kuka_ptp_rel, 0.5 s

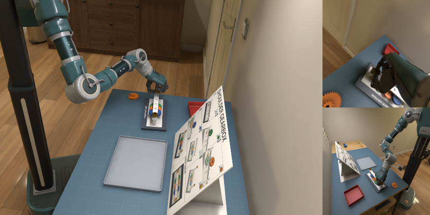R joints 13 34 -38 106 5 -71 55, 499 -152 60, 0 1 -100, 98 -19 0, 9, tips 17 30 107, 18 62 108, 7 45 63, -10 42 56, -22 42 51. Torso joints 826. Base. Camera 85 -1274 801, 30 77 -57, 94 -32 7

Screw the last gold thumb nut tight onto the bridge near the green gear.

PTP_REL {A1 3.42, A2 -19.46, A3 5.93, A4 -11.87, A5 -20.33, A6 -29.40, A7 31.56}
GRIP(0.0)
